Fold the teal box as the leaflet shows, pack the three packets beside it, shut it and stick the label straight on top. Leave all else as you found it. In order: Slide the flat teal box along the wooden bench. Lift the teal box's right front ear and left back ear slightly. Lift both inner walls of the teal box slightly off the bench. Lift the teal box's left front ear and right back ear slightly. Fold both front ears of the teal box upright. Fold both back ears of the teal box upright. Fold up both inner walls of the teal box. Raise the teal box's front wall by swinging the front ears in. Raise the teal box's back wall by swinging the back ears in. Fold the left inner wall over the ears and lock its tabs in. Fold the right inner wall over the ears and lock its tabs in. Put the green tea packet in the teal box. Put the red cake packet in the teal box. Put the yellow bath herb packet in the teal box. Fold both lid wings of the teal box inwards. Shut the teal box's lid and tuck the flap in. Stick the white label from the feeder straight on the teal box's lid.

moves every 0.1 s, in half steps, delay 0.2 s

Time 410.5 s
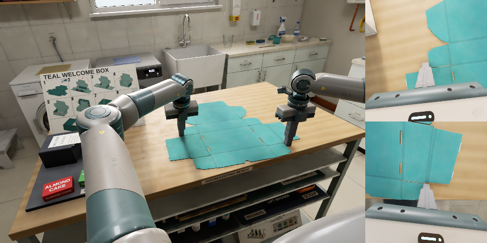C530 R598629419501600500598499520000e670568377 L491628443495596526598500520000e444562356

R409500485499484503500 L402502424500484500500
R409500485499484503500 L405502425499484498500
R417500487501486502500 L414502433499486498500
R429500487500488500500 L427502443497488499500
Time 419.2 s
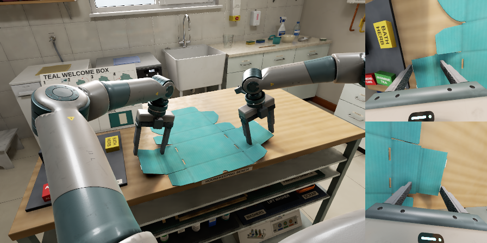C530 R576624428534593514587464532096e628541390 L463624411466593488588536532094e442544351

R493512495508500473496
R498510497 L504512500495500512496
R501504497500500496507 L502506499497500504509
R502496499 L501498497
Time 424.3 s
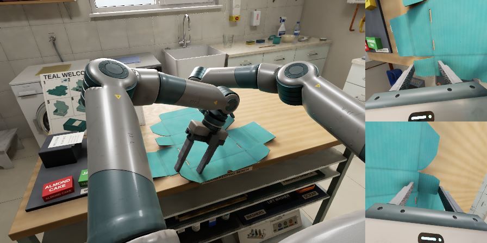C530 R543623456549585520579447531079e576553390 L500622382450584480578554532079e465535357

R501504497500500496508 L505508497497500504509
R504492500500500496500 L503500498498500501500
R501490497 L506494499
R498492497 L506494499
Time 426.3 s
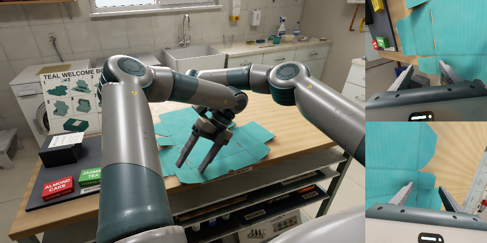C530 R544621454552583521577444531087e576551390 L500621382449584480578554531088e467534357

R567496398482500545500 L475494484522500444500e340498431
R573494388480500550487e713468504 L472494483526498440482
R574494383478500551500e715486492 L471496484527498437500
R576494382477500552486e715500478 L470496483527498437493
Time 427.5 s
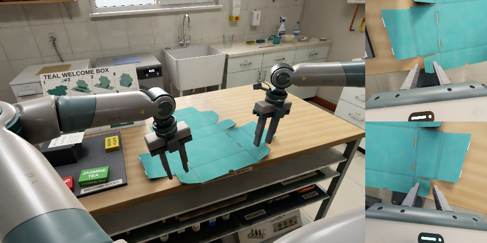C530 R573624412488599496592513538046e659551381 L492624378513599506592486538046e413545328

R465482483 L532480512
R472466483 L529466507
R470460483 L530460508
R465462483e474478507 L536462512e526476518
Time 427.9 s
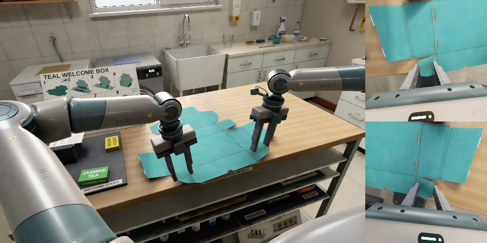C530 R568624410488599495592512537048e656551383 L496624380512599505592487538048e416545332

R463466484e474480507 L537464513
R463468484499500503500e472478507 L538466515
R460470481 L543470515
R451480477 L549480518
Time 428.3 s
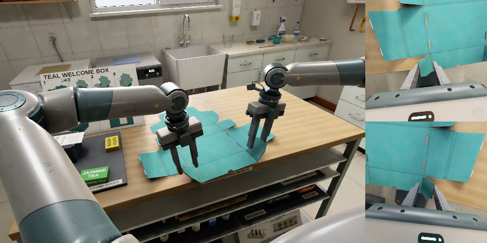C530 R563619408488599495592513538046e652547384 L501619382513599505592486538046e421541334

R443494472 L557496521
R441506473497500506500 L558506522502500492500
R451512477492500518500 L550512520507500480500
R457514481487500530500 L544512517513500470500
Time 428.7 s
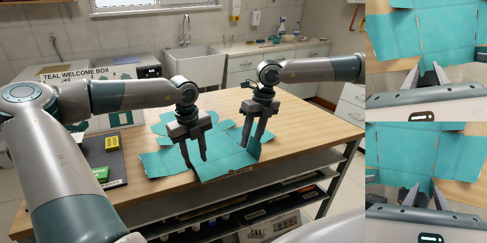C530 R555617404487599495592514538046e646545386 L510617385513599505592486537046e427540340

R457516481485500538500 L540516514517500461500e453556481
R459522480485500538500 L540522514517500461500
R460528481486500536500 L539530512514500464500
R467532486490500526500 L532532512510500474500
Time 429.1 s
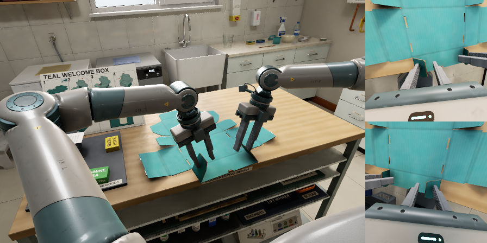C530 R548619401471595488588532536046e650553386 L516619388530595512587468536046e422547338

R478532489e508536502 L523534508
R487526493e499518503 L514526504
L506516499
R510502501502500495500 L489500492498500505500
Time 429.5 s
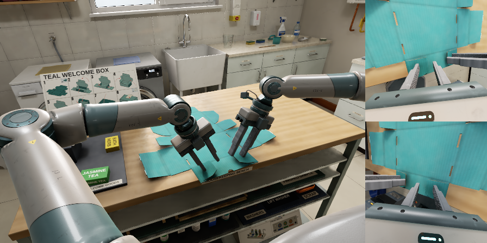C530 R544624400460590484584543534046e653559386 L520624390540590516583457534046e419554338

R537480513506500483500 L464480481492500518500
R567458525511500471500 L435458470487500530500e505442488
R587438532515500462500 L417438462484500537500e508420482
R569440549514500464500 L416440485485500534500
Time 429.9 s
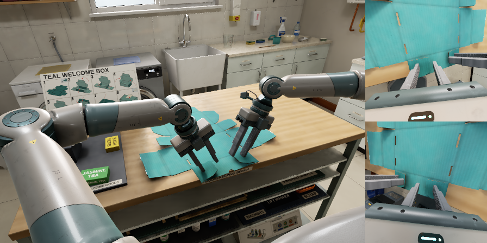C530 R548622402466593486586536535046e652556386 L516623388534593514586463535046e420550337

R529464576510500474500 L422462532489500525500
R494488609 L425488579493500516500
R478506629504500491500e416504534 L422506606496500509500
R482512636503500494500e417512533 L415514610497500506500
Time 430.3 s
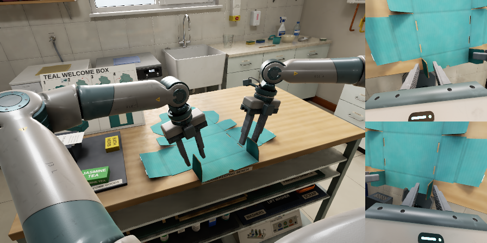C530 R556615412481598492590521537046e647548386 L504615390520598508590479537046e422543336

R489510637504500495500e417510528 L408512602499500507500
R498510636504500495500e415522529 L403510598
R500512640504500495500e406524528 L401510597501500506500
R501512637504500495500 L401510597
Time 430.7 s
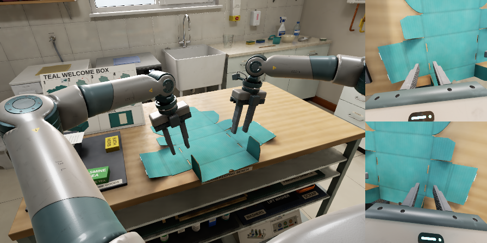C530 R553617433484598492591518538046e635550391 L490618407516598506591483537046e423547339

R500512635504500495500 L403512593498500505500
R501510616504502495500 L416510579
R502506577 L444506552500500504500
L471502526
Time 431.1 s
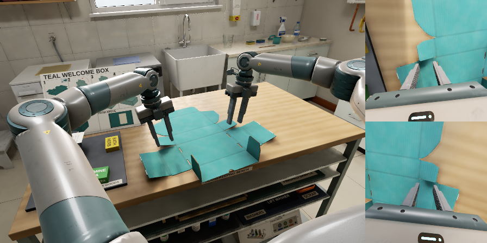C530 R553619455486599493591515538046e619554395 L475619422515599504591485537046e427551343

hold
R503496501
hold
hold
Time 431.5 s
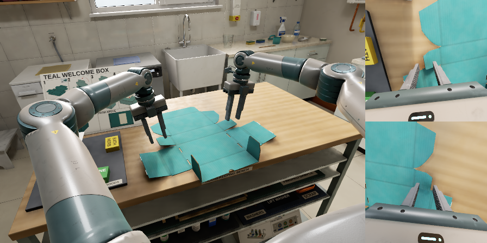C530 R554620460487599494592514537046e614555395 L471620426513599505592486537046e428552344

R501528502502498499500 L509528504
R499550503 L519550510500498500500
R487548498 L533550514e528526526
R472524491 L542526518
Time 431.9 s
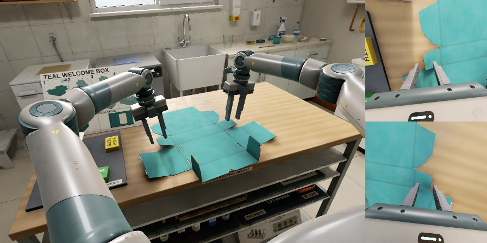C530 R553623460488599495592514538046e614557396 L472623426513599505592486538046e428553345

R467492486 L538492515
R470472483 L533470509
R470462483 L533460509
R464460481 L535460510
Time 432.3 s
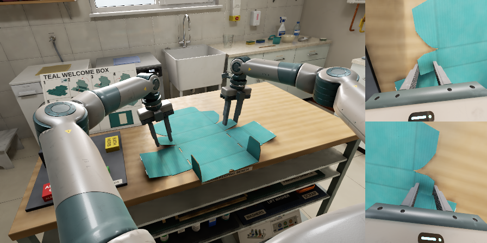C530 R550625460488599495592512538048e612557396 L477625429512599505591487539048e433553348

R460464481 L539466512
R460468481 L537468513
R457470481 L540470514
R452472476 L546472516502500499500
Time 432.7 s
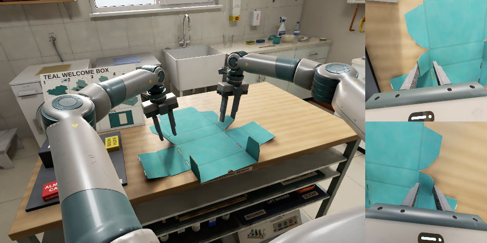C530 R545619458488599495592513538046e609554395 L482619431513599505591487538046e437551350

R446484473 L554486518
R440498471497500504500 L560500521503500498500
R446510473494500515500 L555510520507500487500
R453514478490500526500 L546512517511500475500
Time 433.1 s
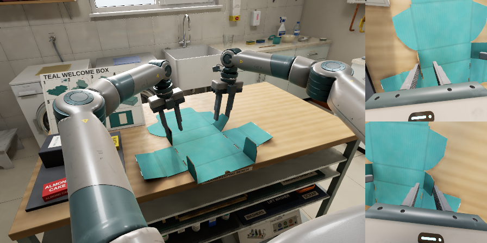C530 R536617454487599495591514538046e604553395 L491617434513599506591486538046e443550354

R459516480486500536500e520540507 L541514516514500464500
R459518480483500539500 L541516516517500461500
R461524480484500537500 L540524514516500463500
R465530483487500530500 L535530513513500470500
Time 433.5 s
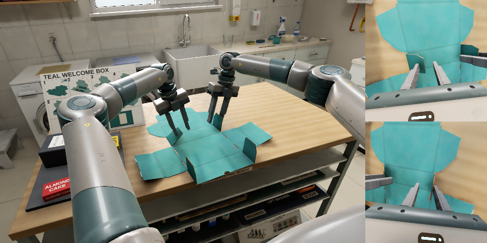C530 R530619451473596489588530537046e607558396 L497619437528595511588470537046e440556353

R474534487493500520500 L527532508509500479500e485542497
R483532491 L517530506
R492524493 L510522501
R501510497500500500500 L503516498500500500500
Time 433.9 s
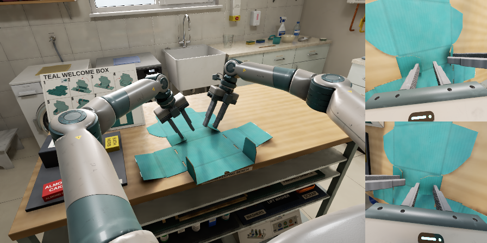C530 R525624449461590484583543535046e610564397 L501623439540590517583457535046e436562351

R525486509503500489500 L480496488495500512500
R553464521510500476500 L452474476489500525500
R580444533514502464500 L423452465485500534500
R588432526515500462500 L417436455484500537500
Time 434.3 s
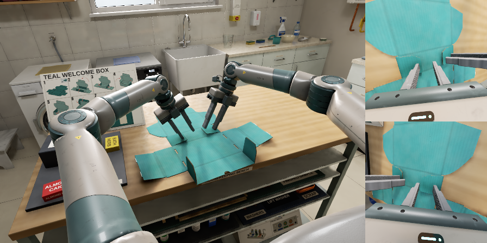C530 R530623451466593486586537536046e609563397 L498623438534593514586464536046e436560352

R582448486513500470500 L447448431487500530500
R573474446509500479500 L483474409
R583498431e607476486 L491498395495500512500e447474459
R599508440502500492500 L474508388497500506500e430482445
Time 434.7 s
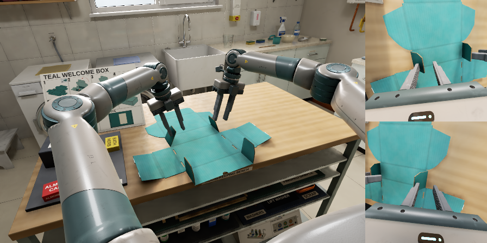C530 R540615451480598492590521538046e614553395 L490616429520598509590478538046e435550349

R616510465 L443510394497500506500
R625512485500500496500 L421512400
R630512498500500496500 L408512405496500505500
R633512504502500495500 L403512408
